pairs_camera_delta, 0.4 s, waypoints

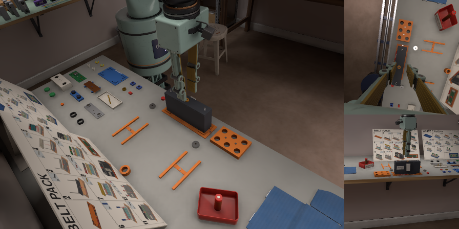R 47 -82 712, 10 70 71, -67 57 -48, 40. Base. Camera 606, -9 -70 -71

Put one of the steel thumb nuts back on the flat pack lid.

position x=+15 y=+70 z=-67 rotation rx=-0.3 ry=-4.3 rz=-4.1 | base forward=+0 left=+0 turn_left=+0.0
